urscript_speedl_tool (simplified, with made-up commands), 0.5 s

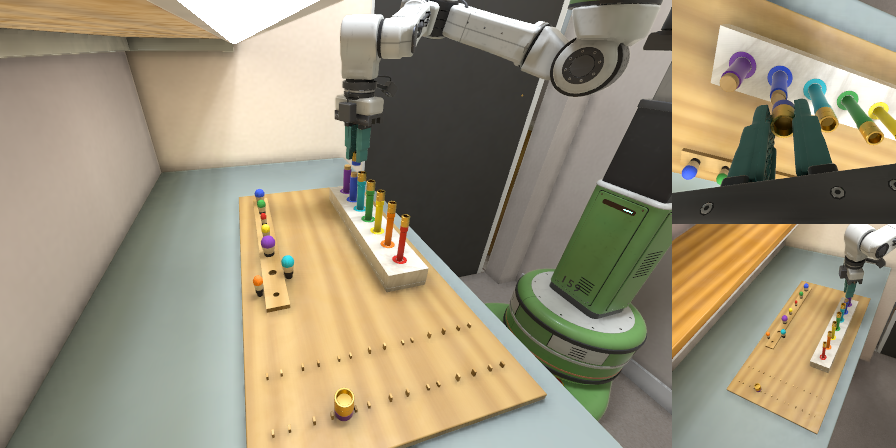R 49 211 667, 0 100 0, 72 0 -69, 20. Camera 1293, 1 51 86, 100 -1 0

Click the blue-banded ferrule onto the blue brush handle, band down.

speedl(in_tool([0.001, -0.009, 0.021, 0.00, 0.00, 0.00]), a=5)
rq_move(254)
